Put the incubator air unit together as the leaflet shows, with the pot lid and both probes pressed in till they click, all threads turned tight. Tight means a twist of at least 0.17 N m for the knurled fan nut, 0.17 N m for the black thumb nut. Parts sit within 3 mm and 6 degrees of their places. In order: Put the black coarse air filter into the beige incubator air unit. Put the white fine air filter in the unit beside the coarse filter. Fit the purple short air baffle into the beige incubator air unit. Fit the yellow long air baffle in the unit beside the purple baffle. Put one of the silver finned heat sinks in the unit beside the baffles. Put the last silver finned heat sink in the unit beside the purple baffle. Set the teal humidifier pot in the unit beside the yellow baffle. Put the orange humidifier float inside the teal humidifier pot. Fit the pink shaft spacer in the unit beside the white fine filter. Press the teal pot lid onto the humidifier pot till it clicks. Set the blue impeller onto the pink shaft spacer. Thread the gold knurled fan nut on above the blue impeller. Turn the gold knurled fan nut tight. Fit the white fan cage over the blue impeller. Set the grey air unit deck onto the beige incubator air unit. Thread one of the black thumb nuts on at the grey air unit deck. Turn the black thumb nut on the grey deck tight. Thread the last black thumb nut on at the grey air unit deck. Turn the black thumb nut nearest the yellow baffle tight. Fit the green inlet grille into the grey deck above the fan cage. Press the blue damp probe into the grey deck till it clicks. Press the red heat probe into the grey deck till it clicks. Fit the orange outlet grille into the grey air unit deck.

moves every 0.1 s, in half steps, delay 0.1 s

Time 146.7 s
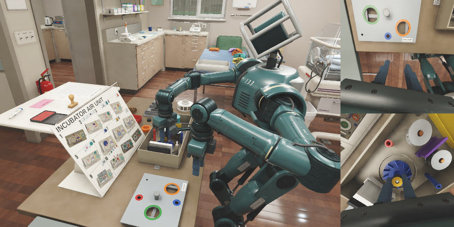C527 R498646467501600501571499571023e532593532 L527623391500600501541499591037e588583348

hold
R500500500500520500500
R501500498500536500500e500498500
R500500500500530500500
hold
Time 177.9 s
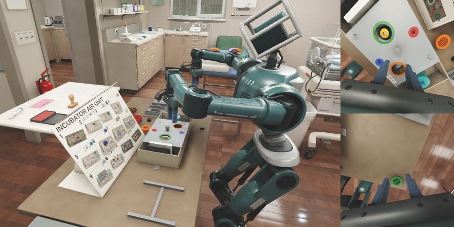C527 R544624585502600500472501596039e609583617 L508627486500600500444500583039e524572412

L532502524500434500500
L529502524500434500500
L529504524500434500500
L529506524500436500500
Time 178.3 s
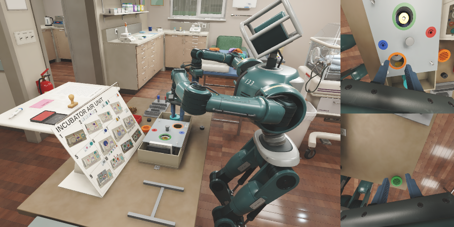C527 R544624585502600500472501596039e609583617 L514628491499600500412500548039e524570416

L531508523500436500500e500488518
L531508523500434500500
L529508521500434500500
L531508523500434500500
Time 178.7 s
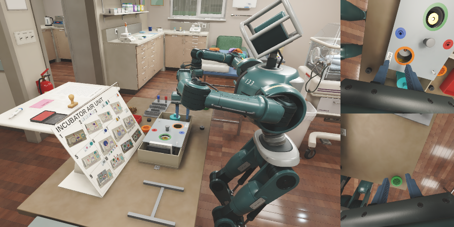C527 R544624585502600500472501596039e609583617 L520630495499600500400499504039e524568420

L531510523500434500500
L531510523500434500500
L529512524500434500500
L529512524500434500500
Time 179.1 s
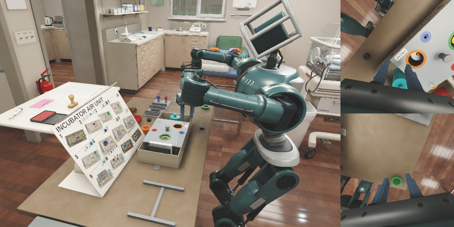C527 R544624585502600500472501596039e609583617 L527632500499600500409499458039e524567425

L531512523500434500500
L531512523500434500500
L531514523500436500500e505486528
L531514523502434501500e506488531
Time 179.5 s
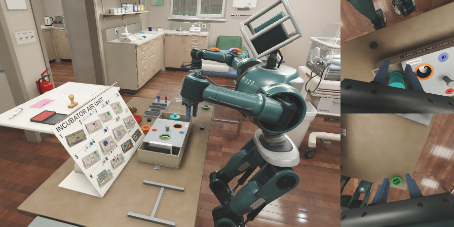C527 R544624585502600500472501596039e609583617 L533635505500600500439499421039e525566431

L531514523500434500500e506492531
L531516523500434500500
L529518524500436500500
L529518524500436500500
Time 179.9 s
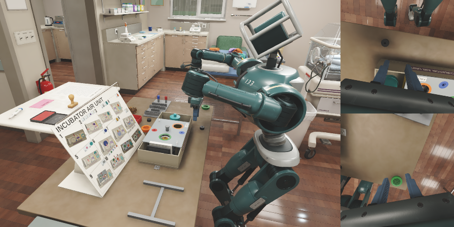C527 R544624585502600500472501596039e609583617 L540638510499600500481499402039e526564438

L529520524500434500500
L529522521500434500500
L531526523500434500500
L527530520500440500500
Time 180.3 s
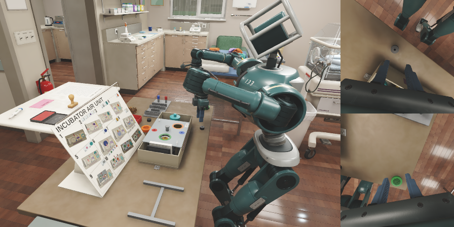C527 R544624585502600500472501596039e609583617 L546643515500600499529500404039e528564445

L524536518502450501500
L515530513502464501500
L508516506
hold
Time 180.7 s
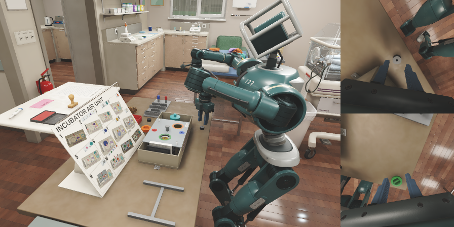C527 R544624585502600500472501596039e609583617 L549649517499600500553500415039e529566450

hold
L500520500
L500540500
L500546500
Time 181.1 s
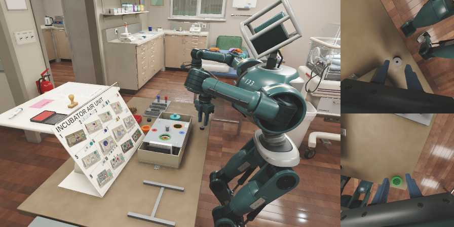C527 R544624585502600500472501596039e609583617 L549653518499600500552500415039e529568451

L498538499
L500524500
hold
hold
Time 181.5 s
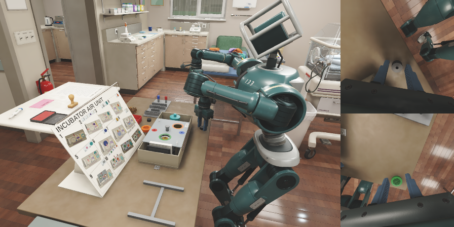C527 R544624585502600500472501596039e609583617 L549658517499600500552500415039e528571452

hold
L500498500500500500461
hold
hold
hold
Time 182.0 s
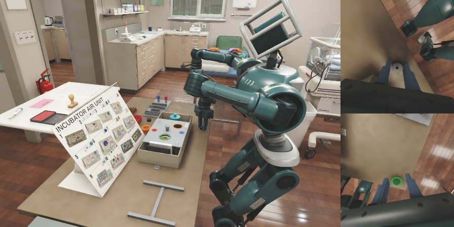C527 R544624585502600500472501596039e609583617 L549658518499600500552500415024e528571452

hold
hold
L498482496
L493450489
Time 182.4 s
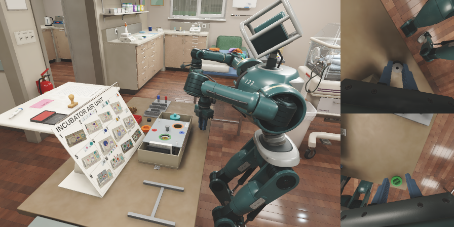C527 R544624585502600500472501596039e609583617 L549657517499600500552500415023e528570452

L483426470
L470420449
L459426427
L452440416
